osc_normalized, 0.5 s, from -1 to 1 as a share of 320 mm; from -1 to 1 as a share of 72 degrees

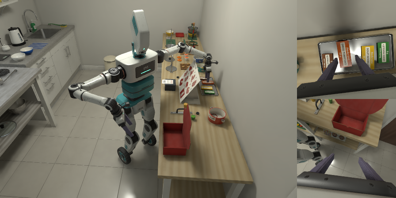R 406 -366 188, 23 35 -91, 83 -55 0, 100. L 267 772 60, 9 8 -99, 72 -70 1, 71. Base. Camera 1192 -901 1166, -59 53 -61, 67 75 0

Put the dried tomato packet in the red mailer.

[0.000, 0.000, 0.000, 0.000, 0.000, 0.000, -0.57, -0.005, 0.018, -0.116, 0.004, 0.000, 0.000, -0.05, 0.000, 0.000, 0.000]
